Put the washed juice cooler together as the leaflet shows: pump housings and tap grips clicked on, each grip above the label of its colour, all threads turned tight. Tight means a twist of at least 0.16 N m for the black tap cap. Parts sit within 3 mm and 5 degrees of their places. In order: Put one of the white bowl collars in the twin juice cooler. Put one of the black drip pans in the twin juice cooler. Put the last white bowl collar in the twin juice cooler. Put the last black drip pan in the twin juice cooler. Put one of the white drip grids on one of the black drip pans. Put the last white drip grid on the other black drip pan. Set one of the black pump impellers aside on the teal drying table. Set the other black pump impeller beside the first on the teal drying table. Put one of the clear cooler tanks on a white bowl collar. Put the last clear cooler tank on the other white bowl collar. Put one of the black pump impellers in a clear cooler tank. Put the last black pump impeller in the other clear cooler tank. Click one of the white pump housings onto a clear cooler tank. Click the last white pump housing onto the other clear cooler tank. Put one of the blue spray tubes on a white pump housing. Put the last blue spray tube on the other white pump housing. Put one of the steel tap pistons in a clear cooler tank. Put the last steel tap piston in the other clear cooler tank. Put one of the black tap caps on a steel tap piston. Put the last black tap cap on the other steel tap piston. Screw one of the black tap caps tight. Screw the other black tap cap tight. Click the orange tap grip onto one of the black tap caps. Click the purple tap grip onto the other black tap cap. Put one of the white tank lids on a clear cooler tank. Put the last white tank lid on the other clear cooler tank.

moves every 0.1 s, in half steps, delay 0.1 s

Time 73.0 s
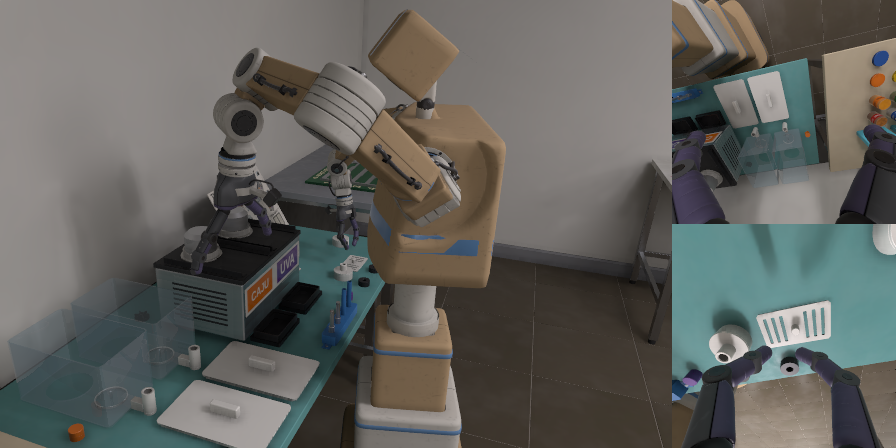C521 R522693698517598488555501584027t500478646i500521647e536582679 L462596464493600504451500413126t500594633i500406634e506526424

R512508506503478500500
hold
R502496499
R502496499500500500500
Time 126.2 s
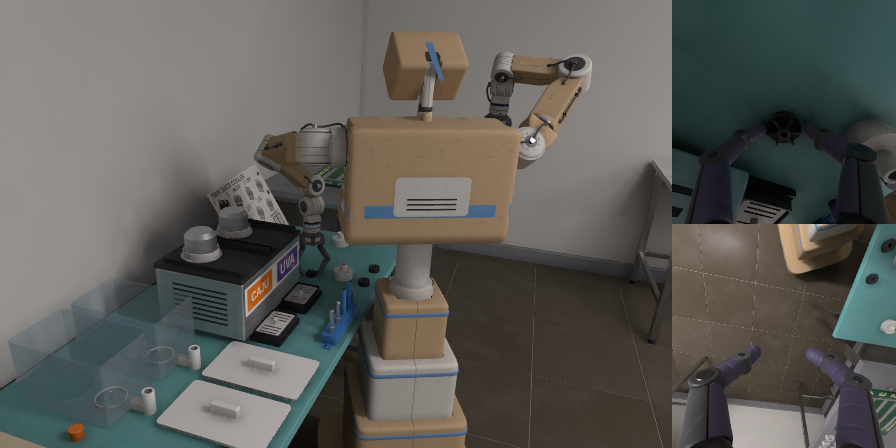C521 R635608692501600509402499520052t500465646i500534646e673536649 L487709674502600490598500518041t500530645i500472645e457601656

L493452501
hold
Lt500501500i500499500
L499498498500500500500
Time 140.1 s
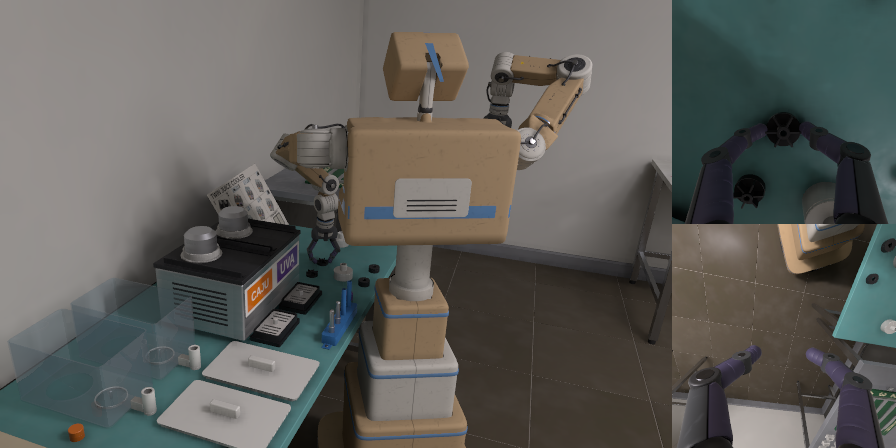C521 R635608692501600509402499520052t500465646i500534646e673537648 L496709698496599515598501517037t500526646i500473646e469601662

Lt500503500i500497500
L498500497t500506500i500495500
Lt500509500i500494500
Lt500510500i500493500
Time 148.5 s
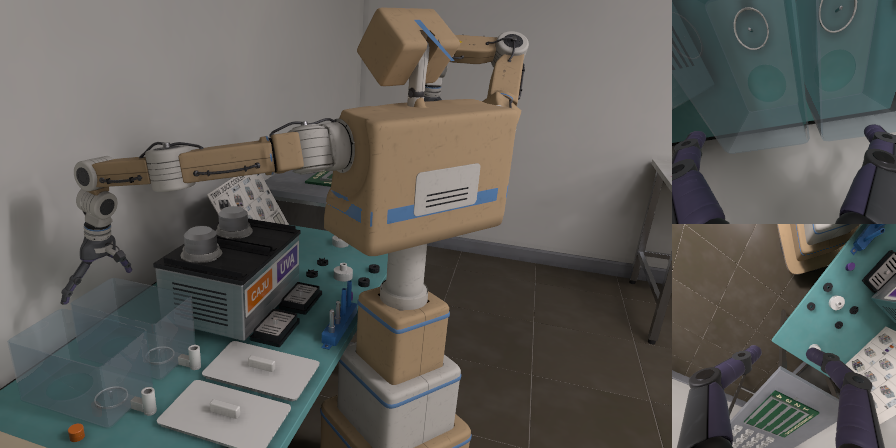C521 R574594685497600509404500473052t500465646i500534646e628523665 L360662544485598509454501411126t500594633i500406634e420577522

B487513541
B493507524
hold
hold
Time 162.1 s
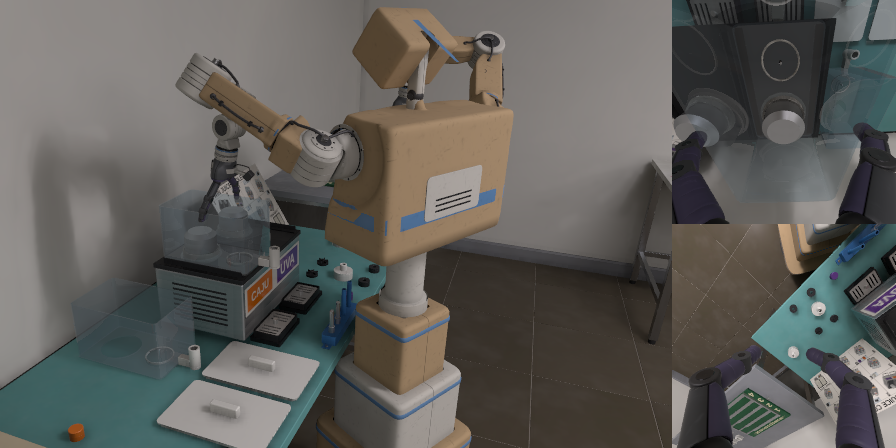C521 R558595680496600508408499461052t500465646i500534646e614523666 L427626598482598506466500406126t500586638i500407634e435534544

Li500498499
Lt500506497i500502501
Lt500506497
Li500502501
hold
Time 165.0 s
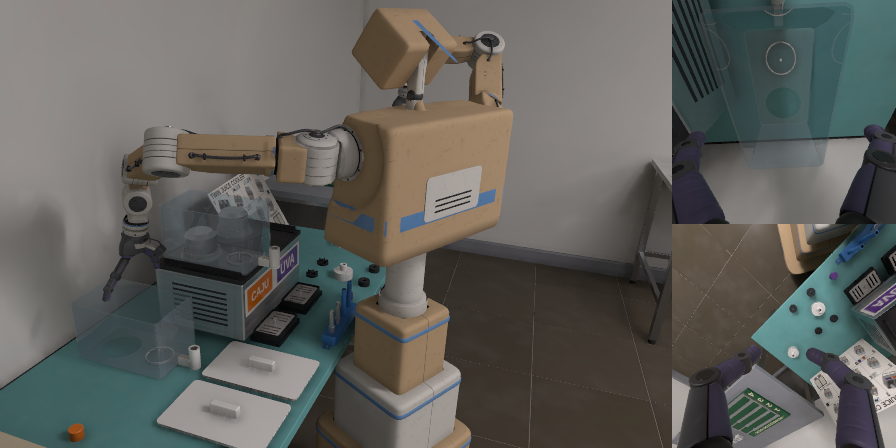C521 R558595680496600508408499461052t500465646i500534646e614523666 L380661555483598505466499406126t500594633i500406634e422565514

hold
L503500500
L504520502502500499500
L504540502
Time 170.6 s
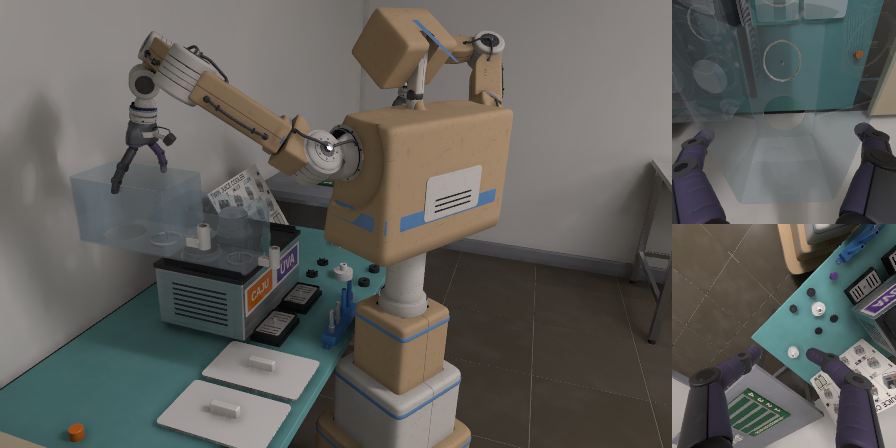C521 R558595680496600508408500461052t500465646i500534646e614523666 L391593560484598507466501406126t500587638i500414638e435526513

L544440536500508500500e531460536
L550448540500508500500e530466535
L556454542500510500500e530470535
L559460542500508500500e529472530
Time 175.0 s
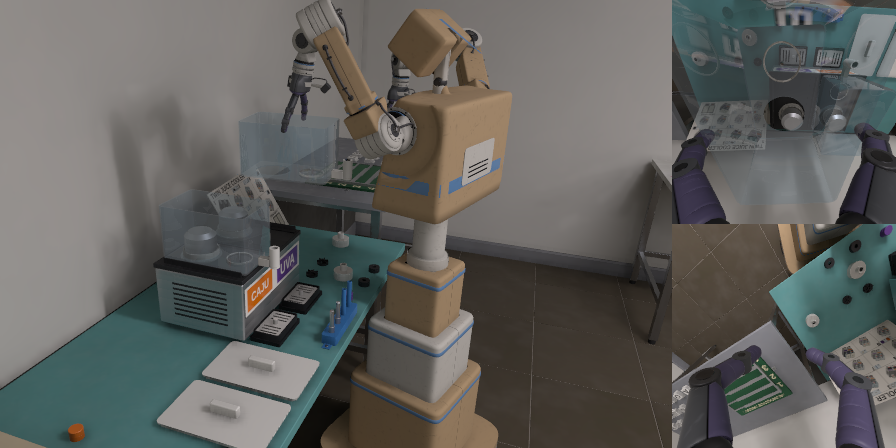C521 R558595747494600507419499442052t500465646i500534646e615523745 L475576644484599505475501403126t500587638i500414638e496505584

B513471514
B508480509
B504489505
hold
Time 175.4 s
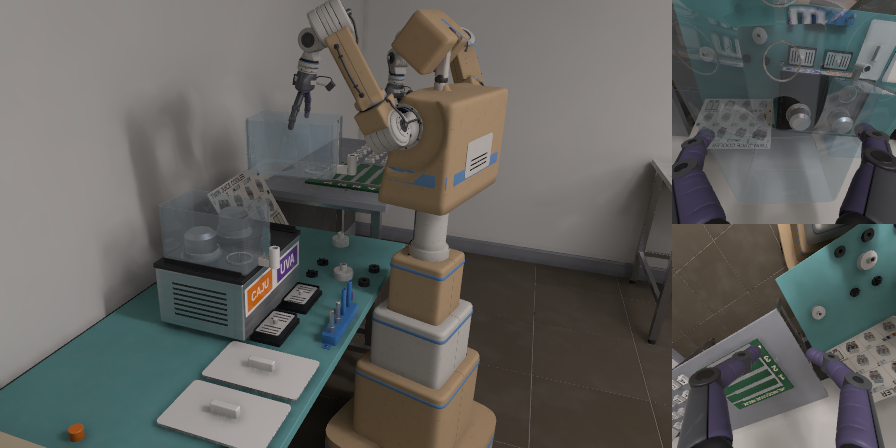C521 R556595759494600507421499438052t500465646i500534646e613523760 L478576653484599504480501402126t500587638i500414638e501505593

hold
hold
hold
hold
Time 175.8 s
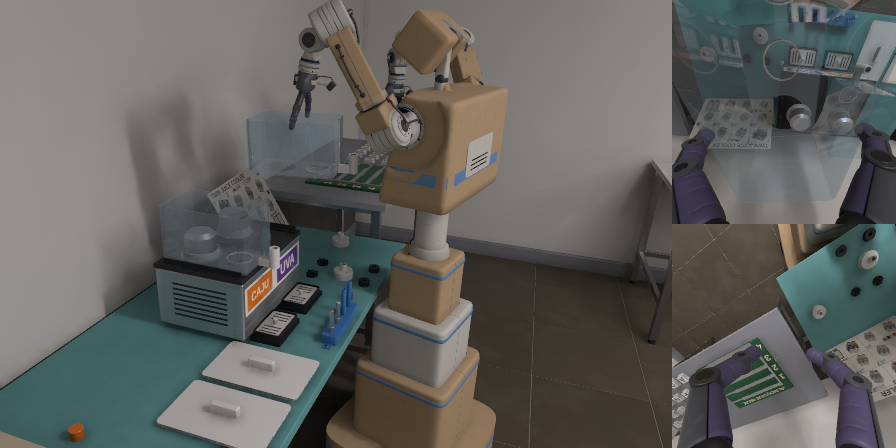C521 R556595759494600507422500438052t500465646i500534646e613523762 L478576653484599504480501402126t500587638i500414638e502505594

hold
hold
hold
L484496490500502500500
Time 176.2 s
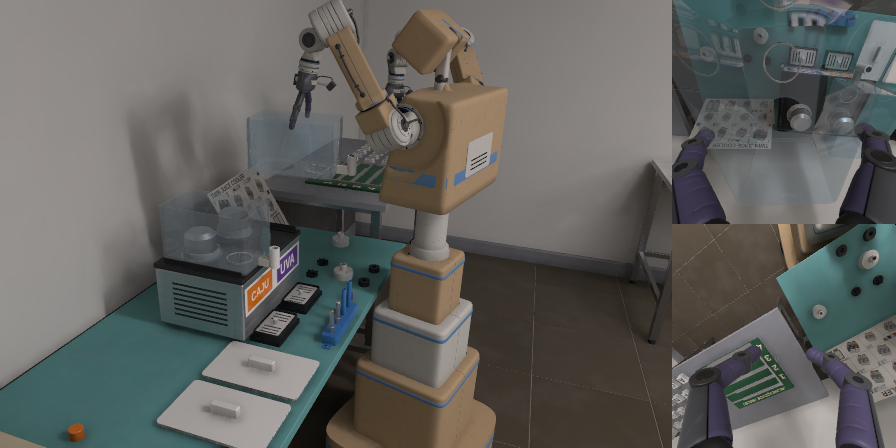C521 R556595760494600507422499438052t500465646i500534646e614523762 L478576653484599504480501402126t500587638i500414638e502505595

L466500486500506500500
L454514483500506500500
L449528481500506500500
L447534478500504500500
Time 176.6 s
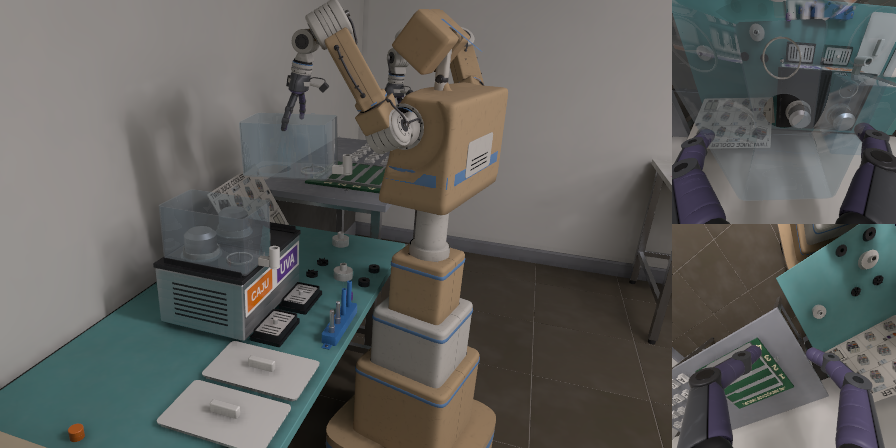C521 R556595760494600507422499438052t500465646i500534646e613523761 L472577651484599505476501403126t500587638i500414638e499506594

L447534478500504500500
L448532480500504500500
L445530480498506501500
L445526480498506501500e467530503
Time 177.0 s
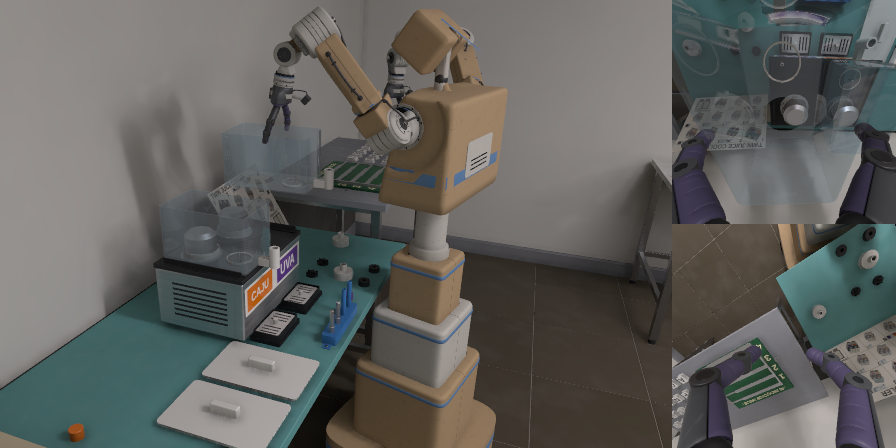C521 R556595760494600507422499438052t500465646i500534646e614523761 L460586647485599505473501404126t500587638i500414638e492511592

L445528480500504500500e467532503
L447532481500504500500e471528505
L452536482498504501500e471530505
L472540487e468536502
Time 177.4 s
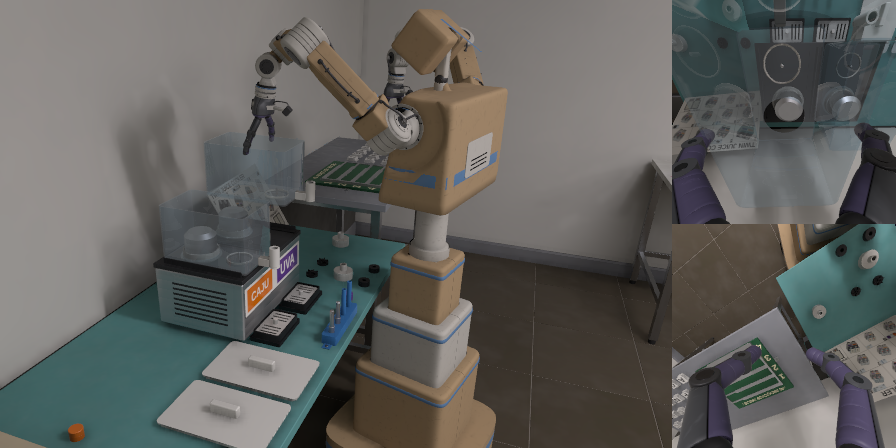C521 R556595760494600507422499438052t500465646i500534646e614523761 L447594644486599505469500405126t500587638i500414638e485517592

L489540493501502502500e474532500
L498522497e486518501
L503502498e497504505
hold
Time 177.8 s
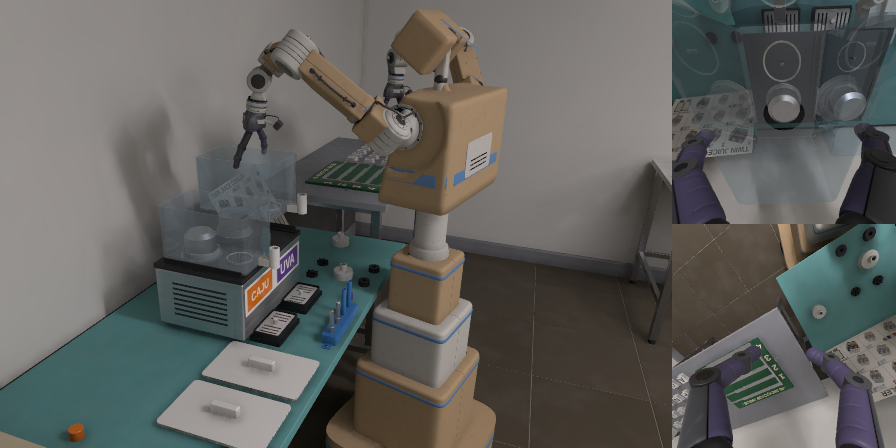C521 R556595760494600507422499438052t500465646i500534646e614523761 L442603642485599505467500406126t500587638i500414638e480523591

hold
hold
hold
L503494500
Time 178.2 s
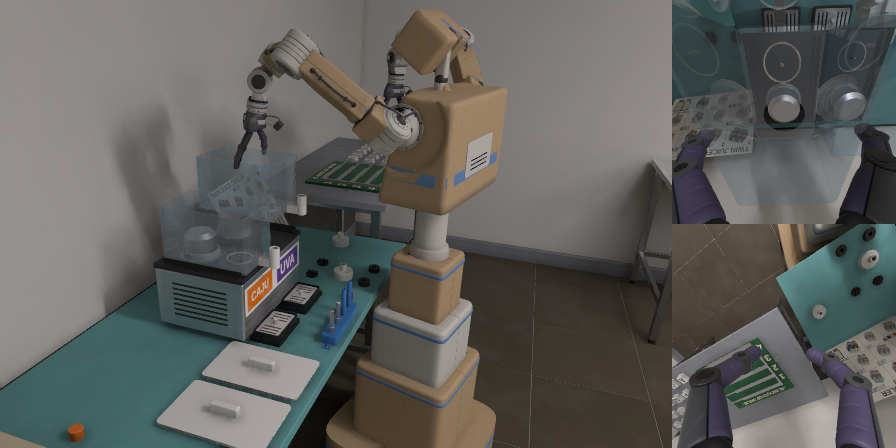C521 R556595760494600507422499438052t500465646i500534646e614523761 L442603642485599505467500406126t500587638i500414638e480523591

L504494502
hold
hold
hold
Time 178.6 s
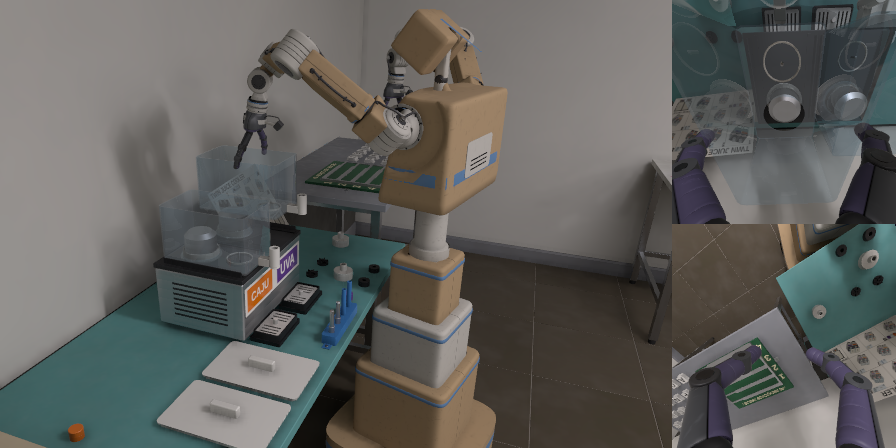C521 R556595760494600507422499438052t500465646i500534646e614523761 L443603642485599505467500406126t500587638i500414638e480523591

L503506498
L503522498498500501500
L503530498e479528506
L504532499
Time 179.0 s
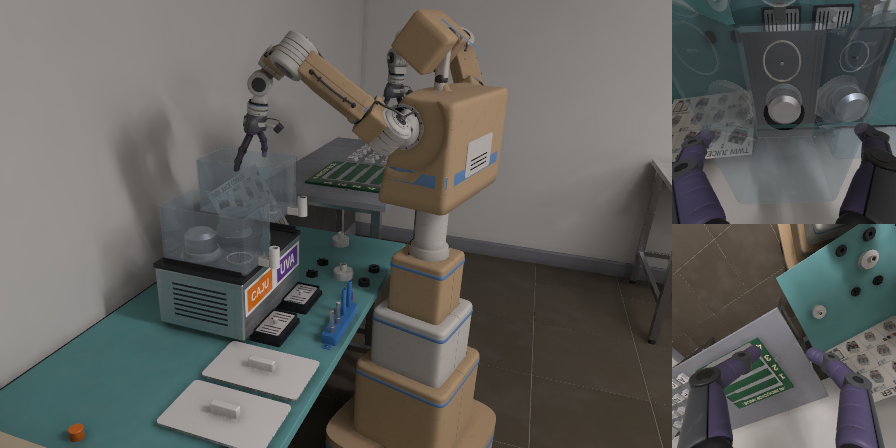C521 R556595760494600507422499438052t500465646i500534646e614523761 L442606642485599505467499406126t500587638i500414638e479524591

L503532498
L503534498
L503530498
L504530499
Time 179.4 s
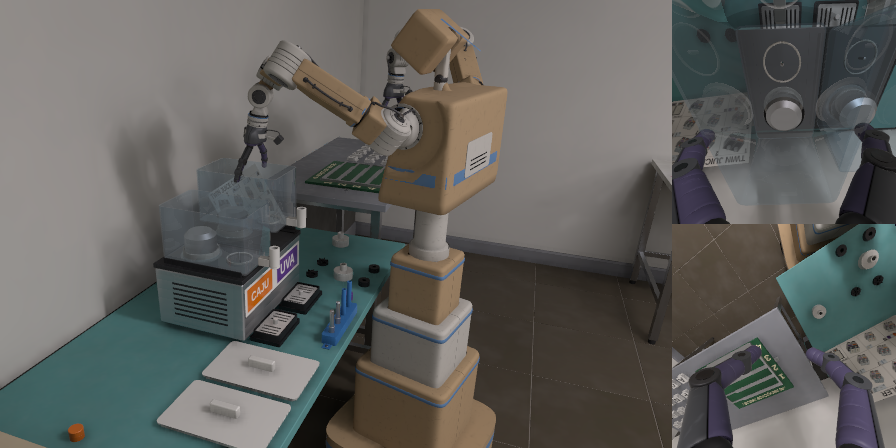C521 R556595760494600507422499438052t500465646i500534646e614523762 L442614642485599504467499406126t500587638i500414638e475530591

L504516499
hold
hold
hold
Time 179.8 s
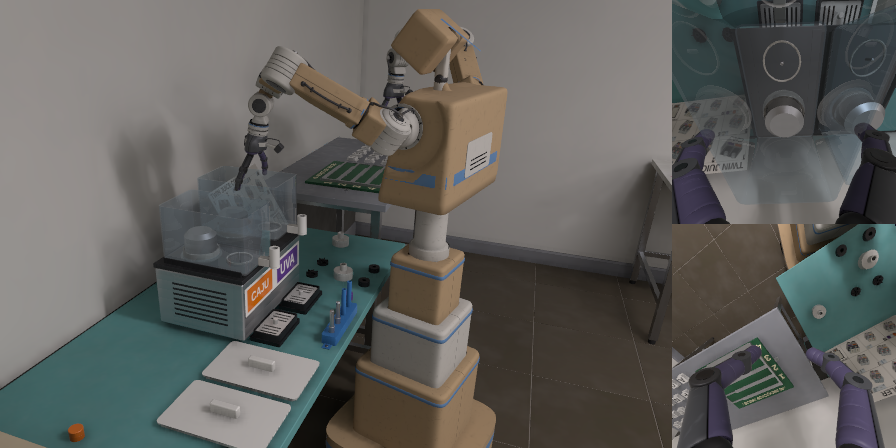C521 R556595760494600507422499438052t500465646i500534646e614523762 L443619642485599504467499406126t500587638i500414638e474533591

hold
L502500499i500549511
L500508497501500502500
L502510496
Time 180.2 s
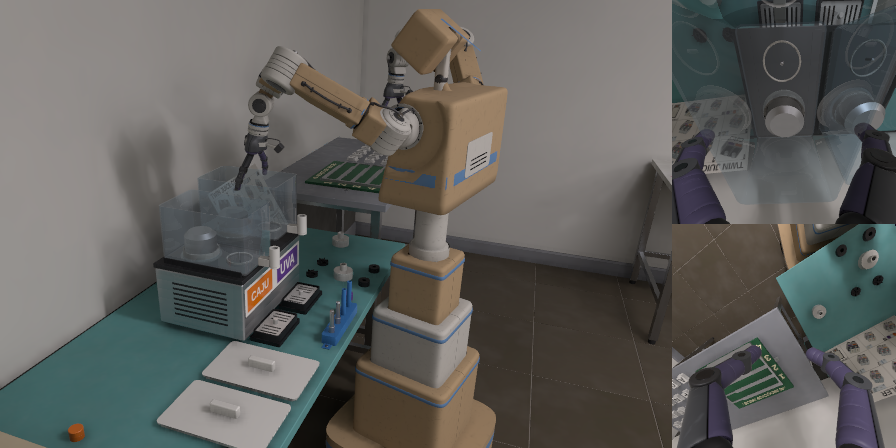C521 R556595760494600507422499438052t500465646i500534646e614523762 L443619642485599504467499406126t500587638i500414638e474533591

L503508498
hold
hold
hold
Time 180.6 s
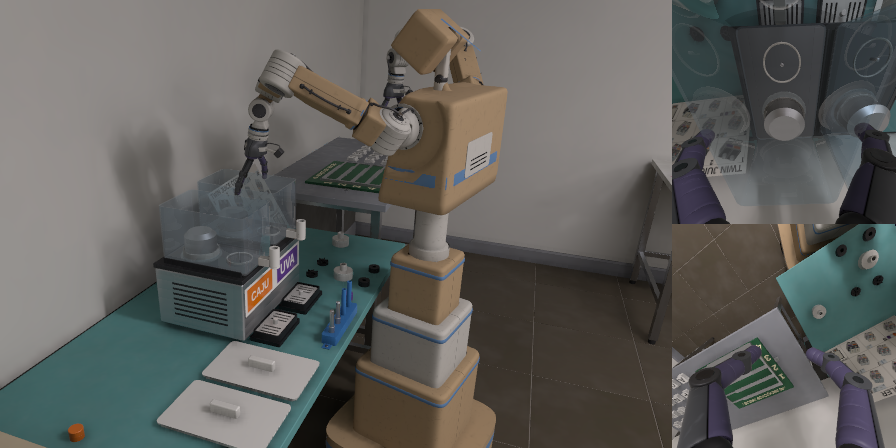C521 R556595760494600507422499438052t500465646i500534646e614523762 L442622642484599505467499406126t500587638i500414638e473534591

L503500498
L503508498
L503510498
L502508499e491520505
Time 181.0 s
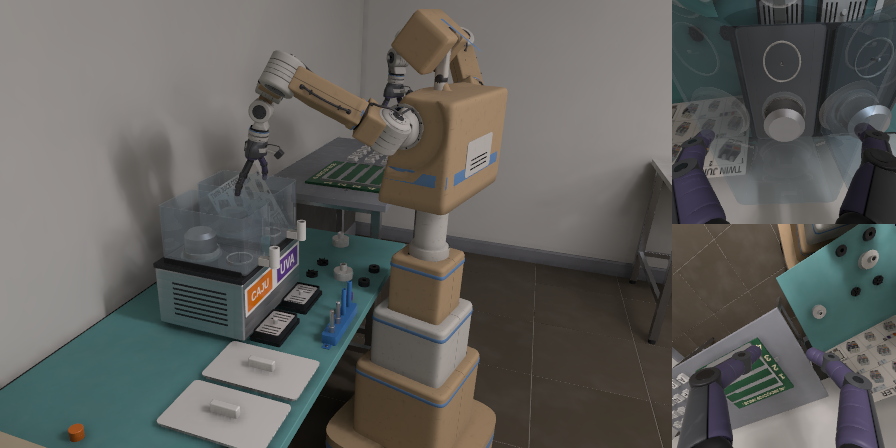C521 R556595760494600507422499438052t500465646i500534646e614523762 L442624642484599505467499406126t500587638i500414638e472535591

L502502499
hold
hold
L504498499t500476509i500537511
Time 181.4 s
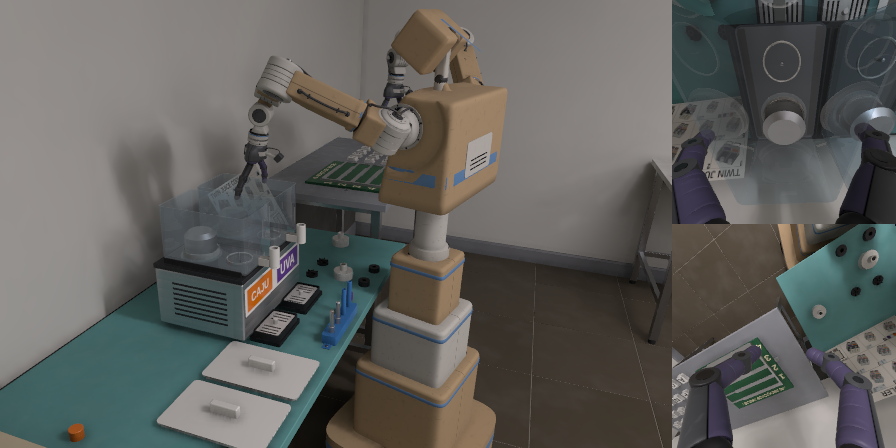C521 R556595760494600507422499438052t500465646i500534646e614523761 L442626642484599505467499406126t500587638i500414638e471538591

Lt500492504i500512506
Lt500501499i500499499
Lt500503498i500497499
Lt500503498i500497499
hold
Lt500501499
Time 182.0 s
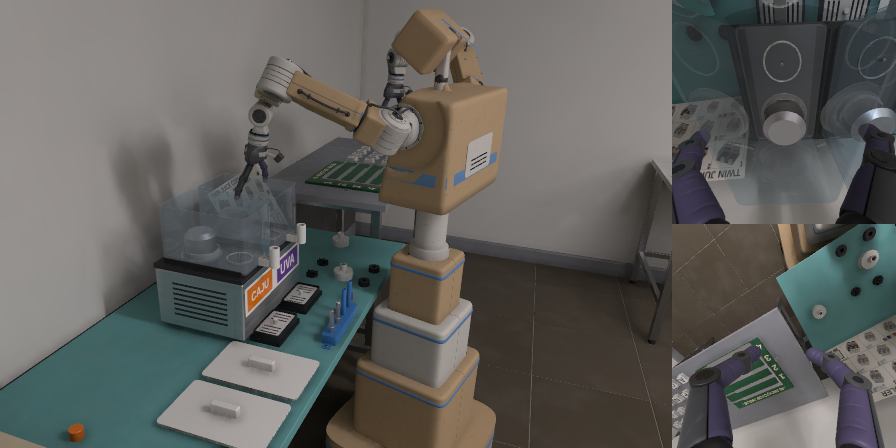C521 R556595760494600507422499438052t500465646i500534646e614523761 L442626642484599505467499406126t500590635i500410636e471538591

Li500502500
Lt500502498i500500499
Lt500502498i500498499
hold
Li500498499
L502494499t500501500i500499499
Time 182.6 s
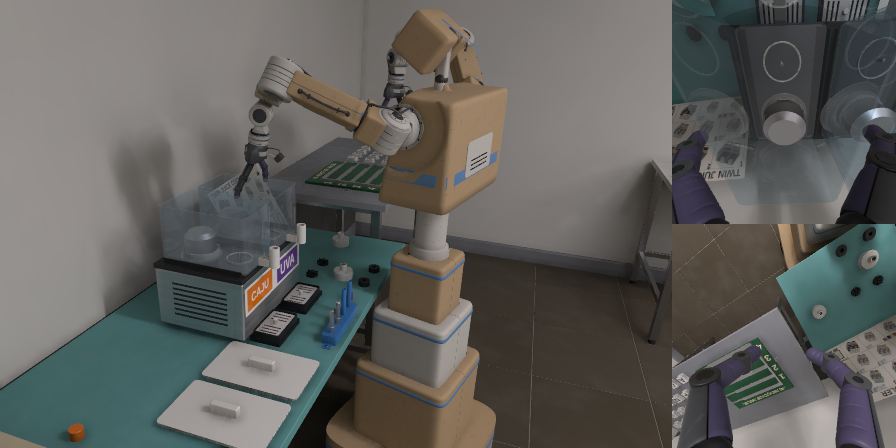C521 R556595760494600507422499438052t500465646i500534646e614523762 L442626642484599505467499406126t500593633i500408635e471538591

L502476499
L502456499
L503450498
L503456498
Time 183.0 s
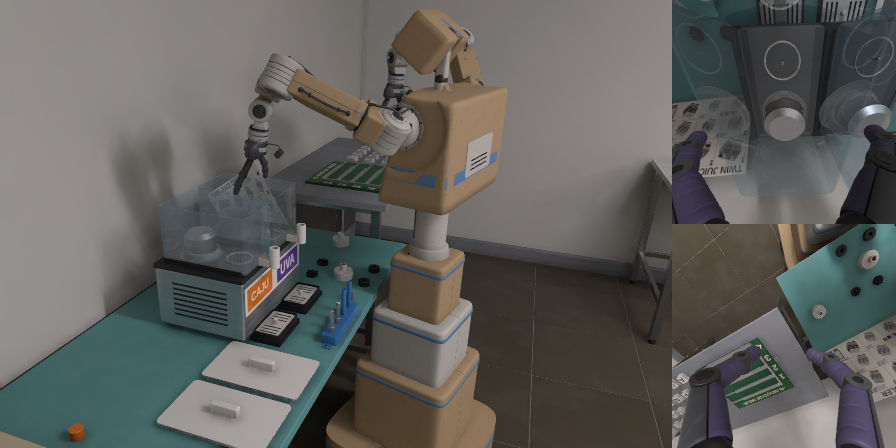C521 R556595760494600507422499438052t500465646i500534646e614523761 L442621642484599505467499406126t500594633i500408634e472536590

L502474499
L502488499
hold
hold
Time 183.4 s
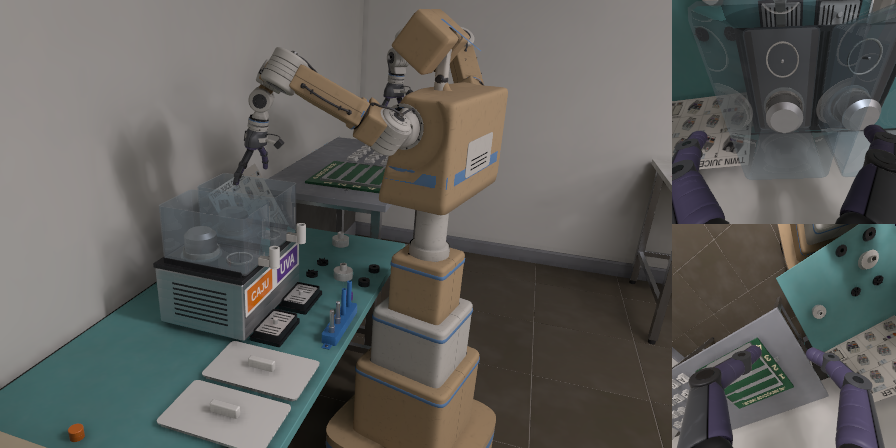C521 R556595760494600507422499438052t500465646i500534646e614523761 L442616642484599505467499406126t500594633i500408634e474533590

L524482501t500494505i500506505
L548466505t500488509i500512509
L576462511t500488509i500512509
L595470514t500487508i500513508e519470505
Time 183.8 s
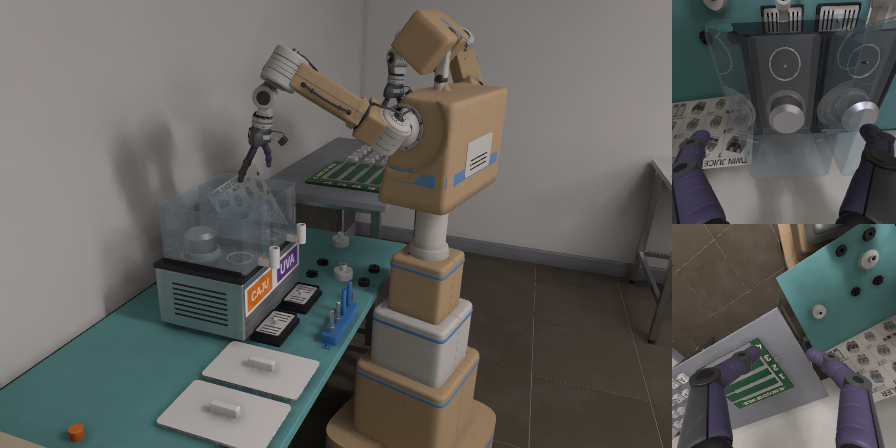C521 R556595760494600507422500438052t500465646i500534646e614523761 L447612643484599505467499406126t500589637i500412638e475531589

L602482516500500497500t500488505i500514505e525462516
L606494518499500496500t500490503i500514503e524468524
L603510520498500494500t500493502i500511502e513486533
L600526520499500493500i500513501e505500542
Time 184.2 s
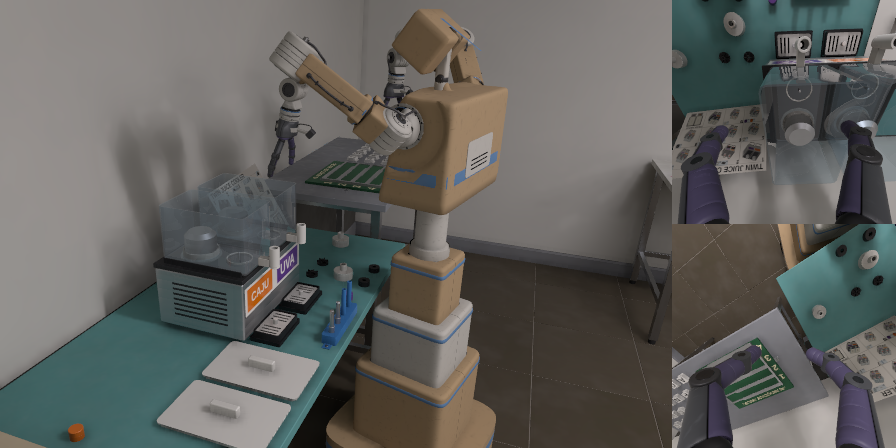C521 R556595760494600507422499438052t500465646i500534646e613523761 L468609647484599505467499406126t500573646i500429646e480524591

L594542522499500493500t500497500i500513500
L584556522498500491500t500493500i500512500
L571568525t500490500i500511500
L558578525499500493500t500490500i500512500
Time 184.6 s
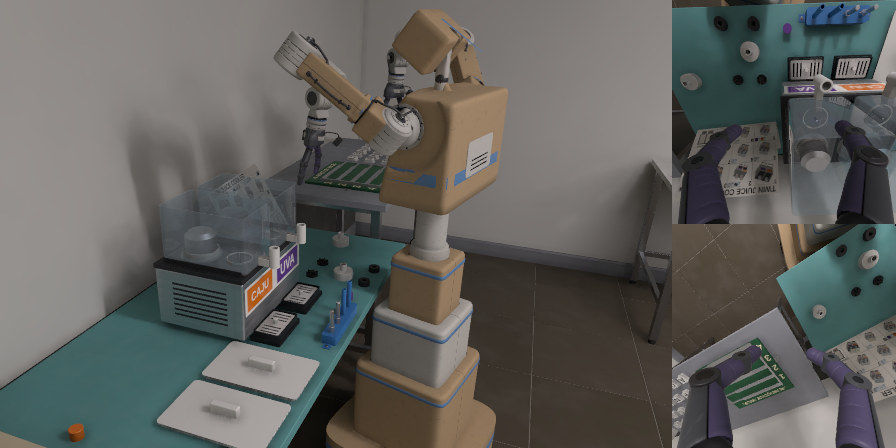C521 R556595760494600507422499438052t500465646i500534646e613523761 L487617652488599503467499405107t500567646i500444647e480525603

L546588525499500493500t500491499i500512500
L533594525499500493500t500492499i500512500
L519596523501500494500t500492500i500512500
L509596524502500496500t500492500i500505500
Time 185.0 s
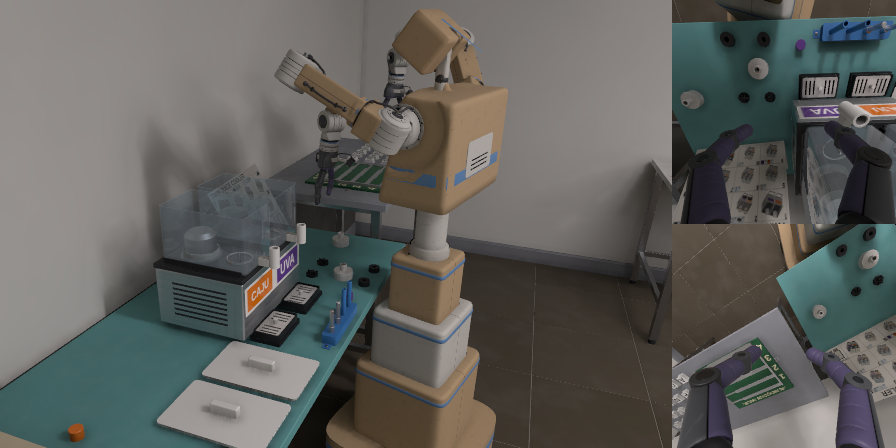C521 R556595760494600507422499438052t500465646i500534646e613523761 L498636658492600501468499405081t500554646i500457647e479538618

L500596526500500497500t500491500i500505500
L493598523500500497500t500491500i500503500
L486598524502500496500t500491500
L480598523t500499500e505576522
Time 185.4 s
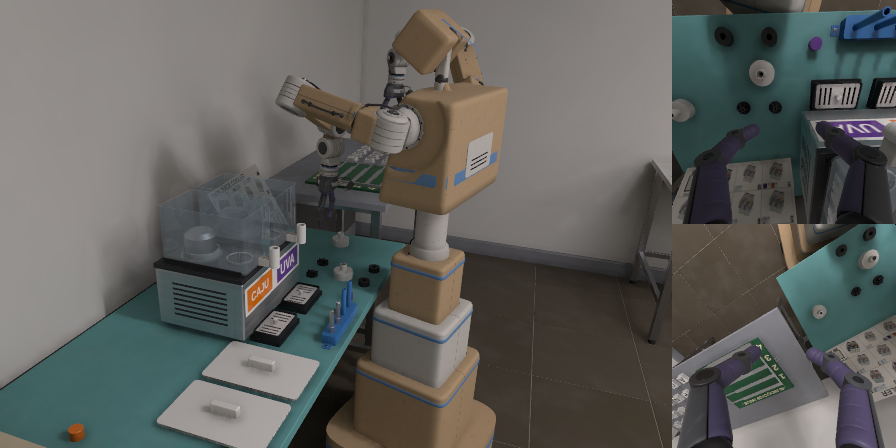C521 R556595760494600507422499438052t500465646i500534646e614523761 L498658664496600500468499405063t500544646i500464647e478555627

L473596524502500499500t500492499i500514497e508584517
L470594524500500497500t500495500i500501500e509596508
L467594523i500498500e515598503
L468588521502500499500e525588509
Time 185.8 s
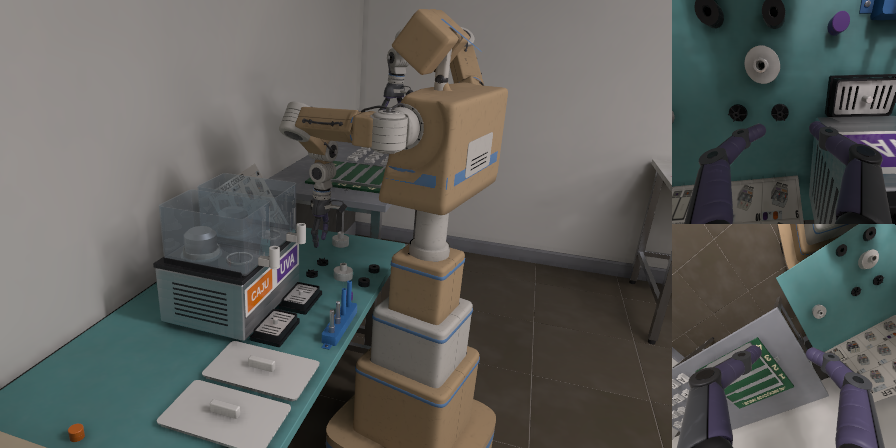C521 R556595760494600507422499438052t500465646i500534646e614523761 L494680670499600500468499405047t500536646i500472645e479574631

L473576514502500499500
L478558507
L487530503
hold
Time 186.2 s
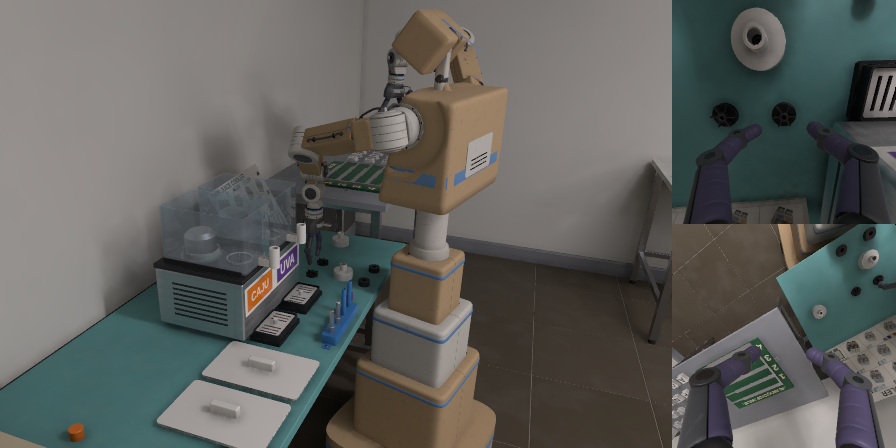C521 R556595760494600507422499438052t500465646i500534646e614523761 L488696674501600499468500405052t500535646i500466646e485589633

L498498497
hold
L499500498
L499514498
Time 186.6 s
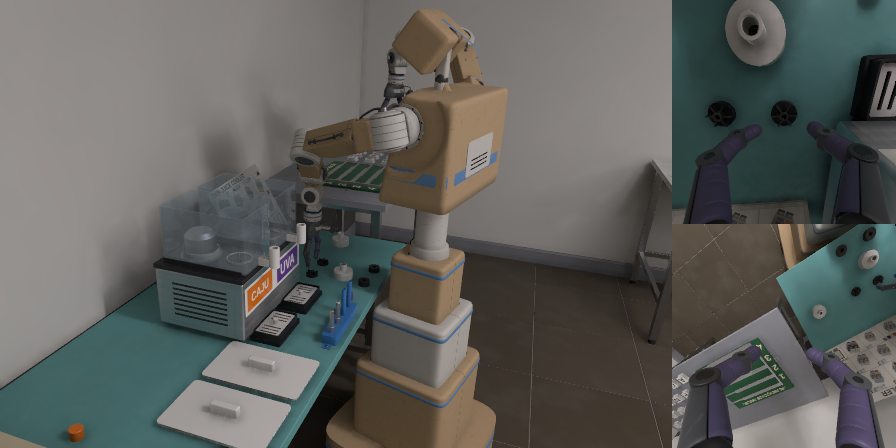C521 R556595760494600507422499438052t500465646i500534646e614523761 L488698674500600500468500405052t500535646i500466646e485590633

L502530499
L502536499501498502500
L502536499
L500534497
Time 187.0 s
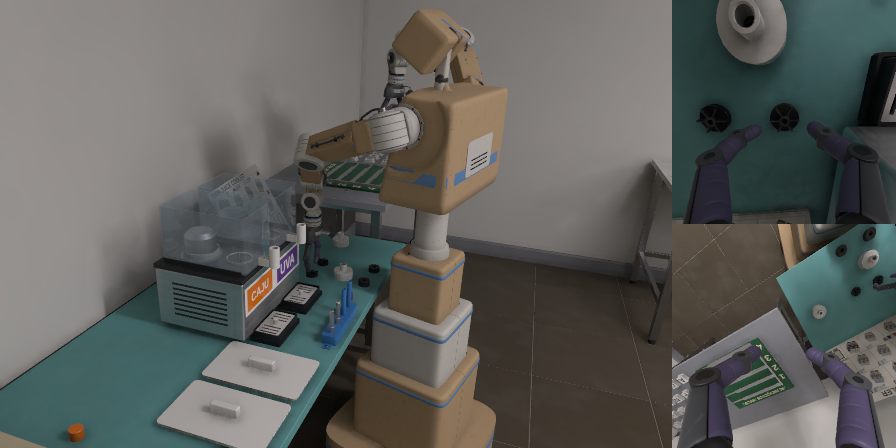C521 R556595760494600507422499438052t500465646i500534646e614523761 L488703674500600500468500405052t500535646i500466646e489595635

L500530497e528538503
L500516497e518528501
hold
hold
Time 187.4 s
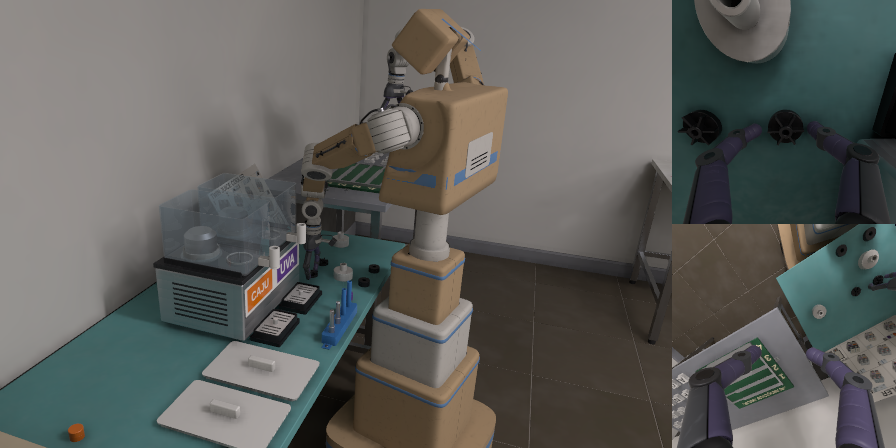C521 R556595760494600507422499438052t500465646i500534646e614523761 L487710674500600500469500405052t500535646i500466646e493601635

hold
Lt500495500i500505500
hold
Lt500495500
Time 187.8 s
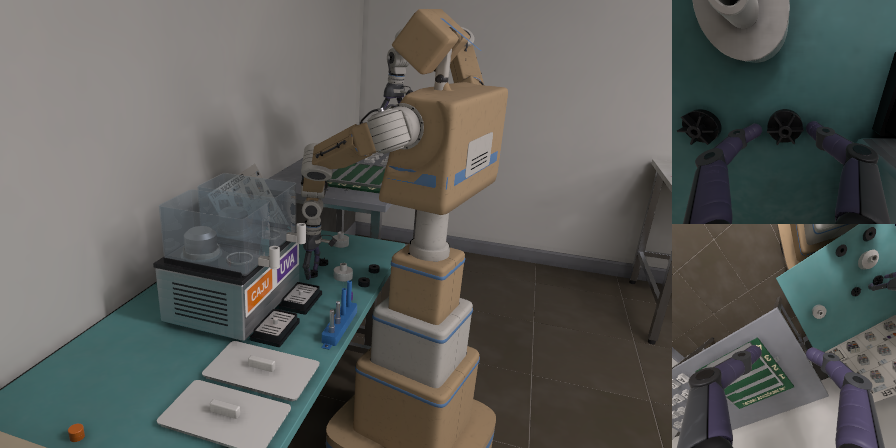C521 R556595760494600507422499438052t500465646i500534646e613523761 L487710674500600500469500405049t500533646i500467646e493601635

L502498496500500500500t500495500i500504500
Lt500495500i500504500
Lt500495500i500504500
Lt500495500i500504500
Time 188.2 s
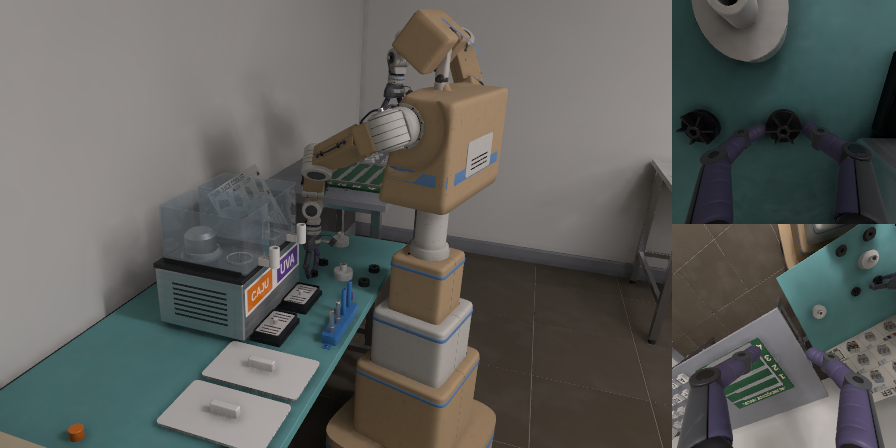C521 R556595760494600507422499438052t500465646i500534646e613523761 L487710674499600500469500405039t500527646i500472646e493601635

Lt500498500i500502500
Lt500495498i500508498
L502500499t500495498
Lt500494498i500509498
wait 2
L500478497500502500500
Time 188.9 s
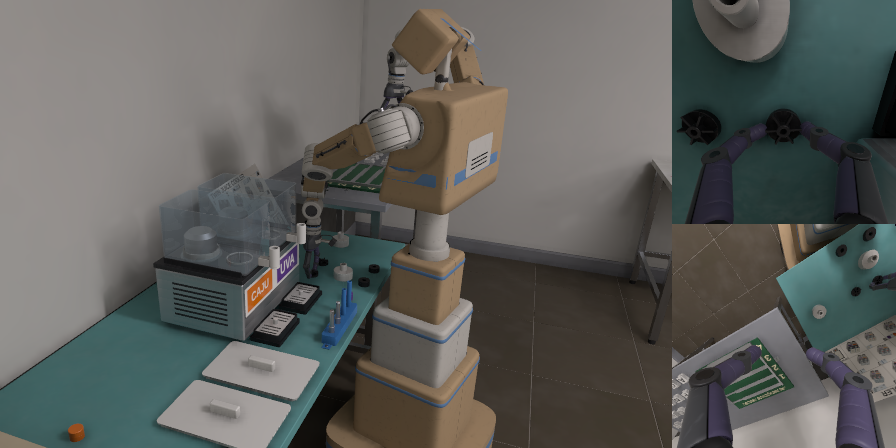C521 R556595760494600507422499438052t500465646i500534646e613523761 L487710674500600500469500405037t500526646i500473646e493601635

L503460498500508500500
L508458507500528500500i500507499
L517466512500550500500t500495499i500506499
L527462517500566500500t500496499
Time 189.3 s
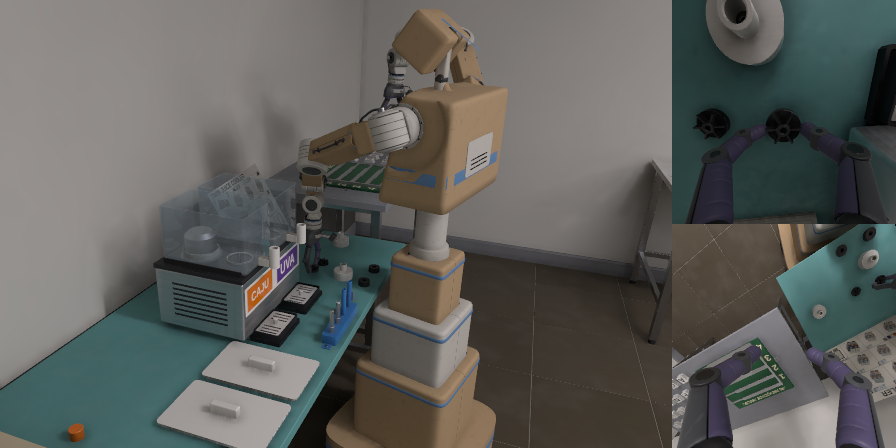C521 R556595760494600507422499438052t500465646i500534646e613523761 L488704675499600500460500408036t500526646i500473646e490597635

L535454518500572500500
L538442516499574498500t500495499i500508498
L540432509499574498500i500509498
L540422502500574500500
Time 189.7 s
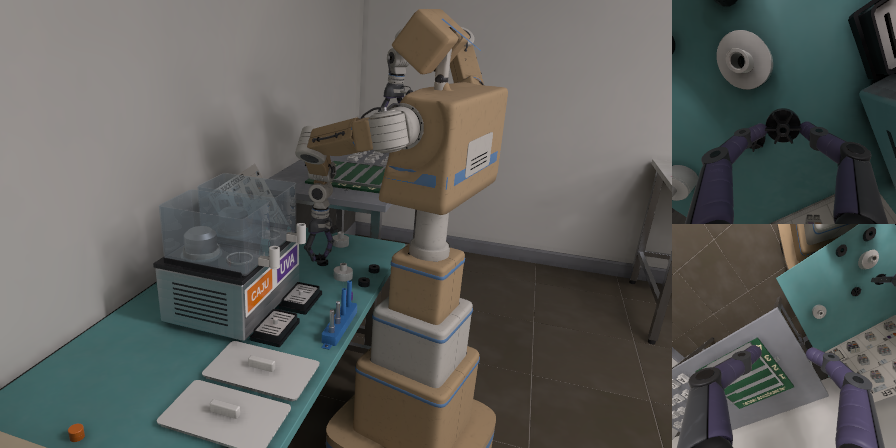C521 R556595760494600507422499438052t500465646i500534646e614523761 L494695679500600500420500440037t500526646i500473646e489588639

L536414497500572500500
L533408494499572498500t500494499i500508498
L531402491499574498500t500495499i500506499
L524398489497572500500t500496500i500504500
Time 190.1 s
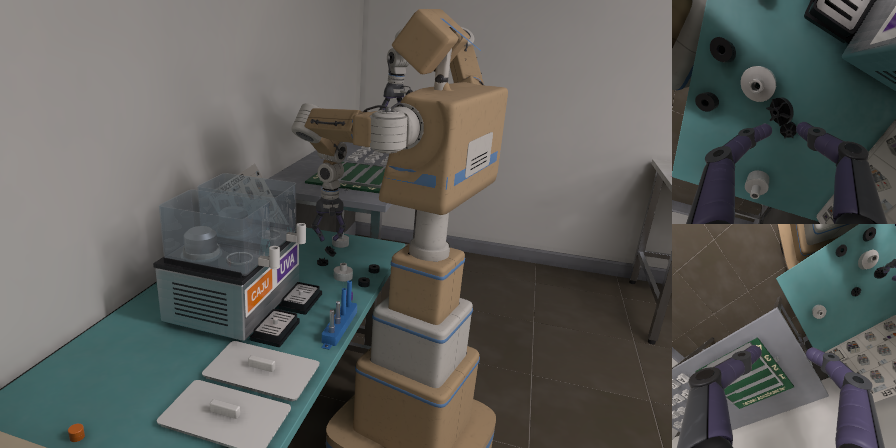C521 R556595760494600507422499438052t500465646i500534646e613523761 L502677680500600501400500491025t500522645i500480645e487572640

L520396487497570500500t500498501i500500502
L511428488499548498500t500498501i500501502
L503472495499518498500t500497501i500502501
Lt500496500i500504500
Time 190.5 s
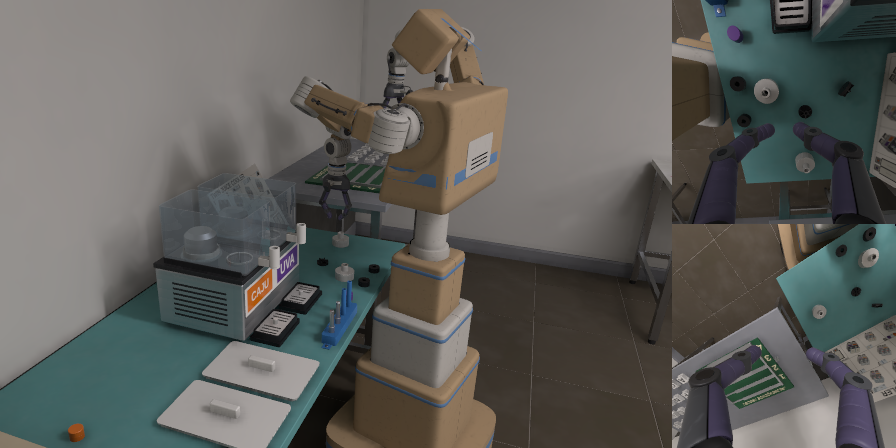C521 R556595760494600507422499438052t500465646i500534646e613523761 L506658678499600500407499538020t500518646i500481646e487555639

Lt500496500i500505500
Lt500495500i500504500
Li500504500
Lt500496500i500504500
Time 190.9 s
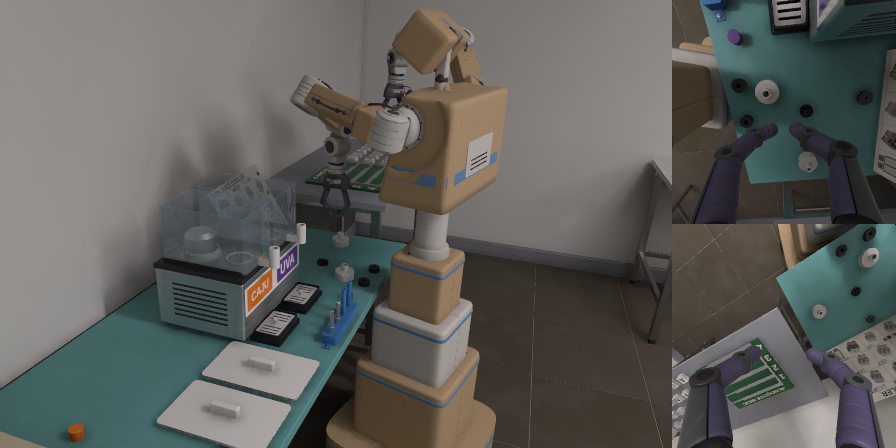C521 R556595760494600507422499438052t500465646i500534646e613523761 L506658678500600500408500539011t500514646i500486646e487554639

Lt500496500i500504500
Lt500496500i500504500
R502500496t500497500i500503500 L499494496t500496500i500505500
R511520501e507506505 L496474485t500496500
